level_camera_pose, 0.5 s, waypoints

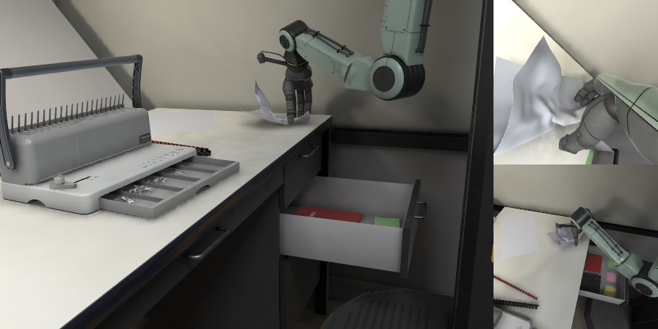R 135 280 1496, -3 99 -11, 24 11 96, 85, tips 20 4 149, 27 109 150, 5 108 150, -16 108 145. Camera 619, -1 27 96, 100 3 0
R534570624497599489524511596085t500500500i500500500m500500500r500500500

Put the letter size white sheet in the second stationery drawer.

R536570627501599488489512599086m499502500r500501500
